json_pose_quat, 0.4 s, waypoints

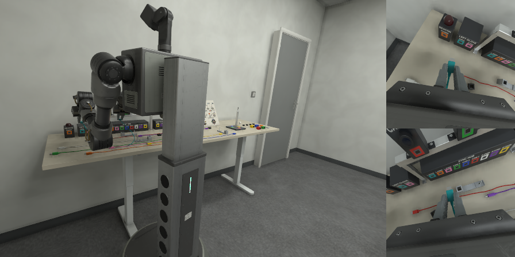R 581 -11 156, 62 -14 -77, -27 -96 -5, 16. L 615 230 153, 63 -3 -77, -1 -100 3, 16. Base. Camera -709 565 429, 67 -70 -23, -71 -70 6
{"right": {"position": [0.581, -0.011, 0.156], "rotation": [0.025, 0.931, -0.135, 0.339], "gripper": 0.016}, "left": {"position": [0.615, 0.230, 0.153], "rotation": [0.016, 0.942, 0.002, 0.336], "gripper": 0.016}, "base": [0.000, 0.000, 0.000]}

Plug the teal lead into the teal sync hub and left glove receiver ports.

{"right": {"position": [0.658, 0.047, 0.055], "rotation": [0.031, 0.938, -0.088, 0.334], "gripper": 0.000}, "left": {"position": [0.687, 0.206, 0.053], "rotation": [0.030, 0.938, -0.082, 0.335], "gripper": 0.000}}
